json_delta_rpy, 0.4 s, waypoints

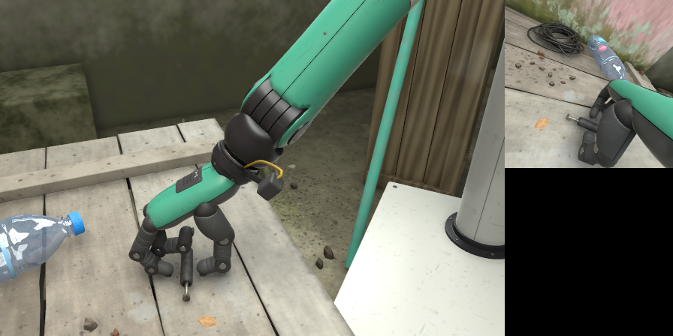R 417 -391 1, 6 3 -100, 43 -90 0, 17, tips 24 31 134, 26 83 136, 9 55 86. Camera 847 -80 504, -76 -37 -53, -43 90 0

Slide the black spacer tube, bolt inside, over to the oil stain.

{"arm": {"position": {"x": -1.5, "y": -0.3, "z": 12.2}, "grip": 0.20, "thumb": {"thumb_x": 0.9, "thumb_y": -5.9, "thumb_z": 1.1}, "index": {"index_x": -1.1, "index_y": 7.3, "index_z": 0.0}, "middle": {"middle_x": 0.0, "middle_y": -0.4, "middle_z": 6.4}}}
